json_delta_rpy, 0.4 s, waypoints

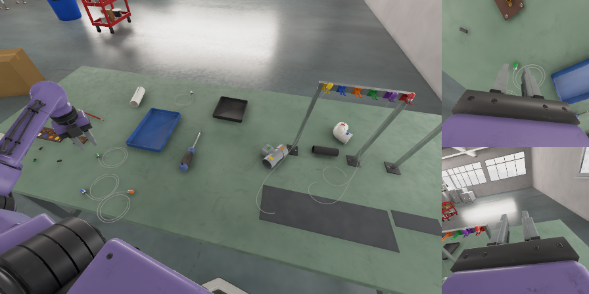R 676 -366 355, 98 18 0, 18 -98 0, 30. L 345 678 68, 0 -1 -100, 87 -49 1, 30. Base. Head 25 50. Camera 120 33 615, 58 27 -77, 42 -91 0

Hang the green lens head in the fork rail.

{"right": {"position": {"x": -0.1, "y": 0.0, "z": 0.1}}, "left": {"position": {"x": 1.4, "y": -2.2, "z": -54.0}, "rotation": {"roll": 0.1, "pitch": 0.1, "yaw": 0.1}}}
